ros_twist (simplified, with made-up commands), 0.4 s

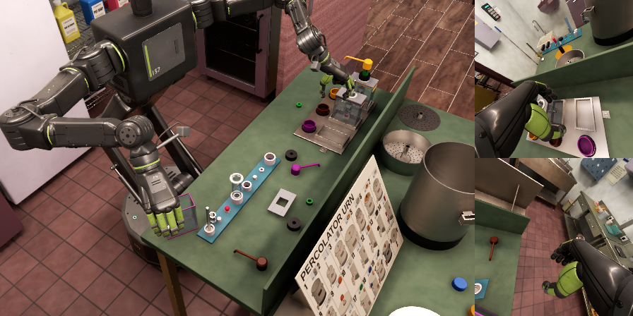R 541 -397 264, 1 0 -100, 93 -37 1, 50, tips 15 14 124, 21 79 125, 4 80 125, -12 80 122, -27 82 109. L 543 348 183, 2 1 -100, -81 -58 -2, 57, tips 15 -11 124, 24 -83 125, 6 -84 125, -10 -40 66, -22 -39 60. Base. Camera 1033 -721 1066, -45 52 -73, 76 65 -1

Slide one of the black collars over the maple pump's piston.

right_twist: {linear: {x: 0.000, y: 0.000, z: 0.000}, angular: {x: 0.00, y: 0.00, z: 0.00}}
right_gripper: {position: 0.051}
right_thumb: {thumb_x: 0.000, thumb_y: 0.000, thumb_z: 0.000}
right_index: {index_x: 0.000, index_y: 0.000, index_z: 0.000}
right_middle: {middle_x: 0.000, middle_y: 0.000, middle_z: 0.000}
right_ring: {ring_x: 0.000, ring_y: 0.000, ring_z: 0.000}
right_little: {little_x: 0.000, little_y: 0.000, little_z: 0.000}
left_twist: {linear: {x: -0.035, y: -0.196, z: -0.140}, angular: {x: 0.00, y: 0.01, z: 0.09}}
left_gripper: {position: 0.058}
left_thumb: {thumb_x: 0.000, thumb_y: 0.000, thumb_z: 0.000}
left_index: {index_x: 0.000, index_y: 0.000, index_z: 0.000}
left_middle: {middle_x: 0.000, middle_y: 0.000, middle_z: 0.000}
left_ring: {ring_x: 0.000, ring_y: 0.000, ring_z: 0.000}
left_little: {little_x: 0.000, little_y: 0.000, little_z: 0.000}
cmd_vel: {linear: {x: 0.000, y: 0.000}, angular: {z: 0.000}}
